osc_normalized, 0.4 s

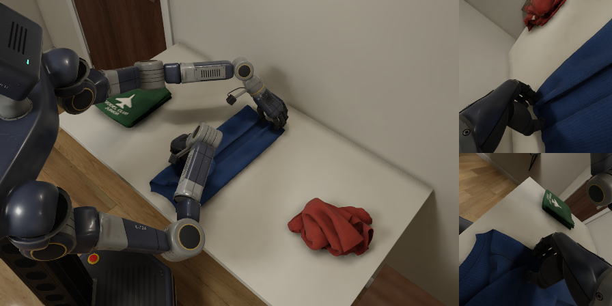R 355 186 833, 0 0 -100, -56 83 0, 36, tips 15 21 124, 21 72 125, 4 72 125, -13 73 122, -28 75 109. L 673 332 822, 15 14 -98, -68 74 0, 36, tips 15 -21 124, 21 -72 126, 4 -73 125, -13 -73 122, -28 -75 109. Base. Camera 389 -673 1897, 9 63 -77, 99 -13 0

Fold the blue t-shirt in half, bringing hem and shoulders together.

[-0.091, 0.107, -0.002, 0.000, 0.000, 0.000, 0.24, 0.000, 0.000, 0.000, 0.000, 0.000, 0.000, 0.000, 0.000, 0.000, 0.000, 0.000, 0.000, 0.000, 0.000, 0.000, -0.066, 0.084, -0.002, 0.000, 0.000, 0.000, 0.24, 0.000, 0.000, 0.000, 0.000, 0.000, 0.000, 0.000, 0.000, 0.000, 0.000, 0.000, 0.000, 0.000, 0.000, 0.000, 0.000, 0.000, 0.000]
